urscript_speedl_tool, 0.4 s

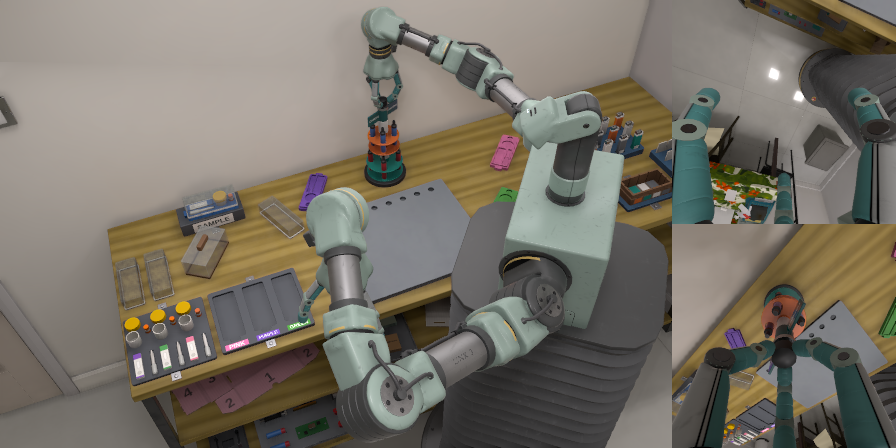R 36 1146 1546, 0 100 0, 58 0 -81, 23, tips 0 -19 146, 17 9 146, -16 10 146. L -57 966 700, 0 100 0, 36 0 93, 142, tips 0 82 147, 71 -41 147, -71 -41 147. Base. Camera 1429, -6 73 68, 100 8 0

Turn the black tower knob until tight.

speedl(in_tool([0.000, 0.000, 0.001, 0.00, 0.01, 2.01]), a=5) # right
rq_move(243) # right
set_thumb([0.000, 0.007, -0.003]) # right
set_index([-0.009, -0.006, -0.004]) # right
set_middle([0.007, -0.004, -0.005]) # right
speedl(in_tool([0.000, 0.001, 0.000, 0.00, 0.00, 0.00]), a=5) # left
rq_move(0) # left
set_thumb([0.000, 0.000, 0.000]) # left
set_index([0.000, 0.000, 0.000]) # left
set_middle([0.000, 0.000, 0.000]) # left
set_base([0.000, 0.000, 0.000])
